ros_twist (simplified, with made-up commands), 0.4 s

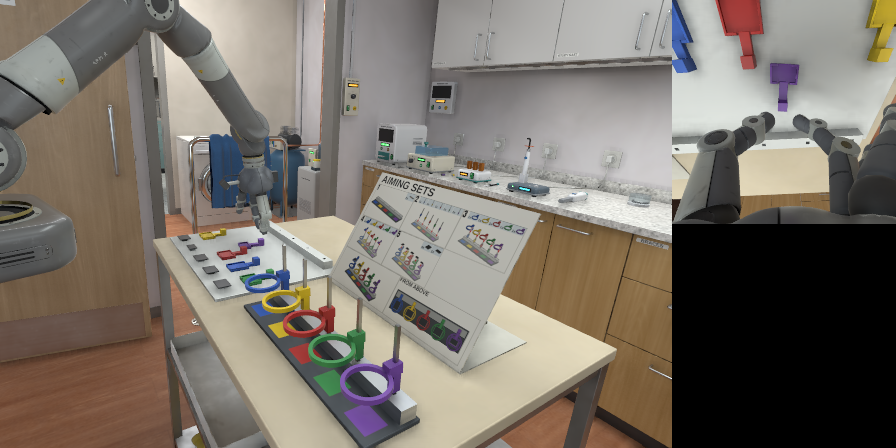R 676 80 74, 11 -1 -99, 36 93 3, 24, tips 0 -25 175, 30 125 157, 0 22 178, -30 125 157. Base. Camera -36 -833 431, 72 63 -29, 67 -74 5

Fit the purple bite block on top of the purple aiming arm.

twist: {linear: {x: -0.001, y: 0.000, z: -0.076}, angular: {x: 0.00, y: 0.00, z: 0.00}}
gripper: {position: 0.024}
thumb: {thumb_x: 0.000, thumb_y: 0.001, thumb_z: -0.001}
index: {index_x: 0.000, index_y: -0.003, index_z: 0.002}
middle: {middle_x: 0.000, middle_y: -0.005, middle_z: -0.002}
ring: {ring_x: 0.000, ring_y: 0.000, ring_z: 0.000}
cmd_vel: {linear: {x: 0.000, y: 0.000}, angular: {z: 0.000}}
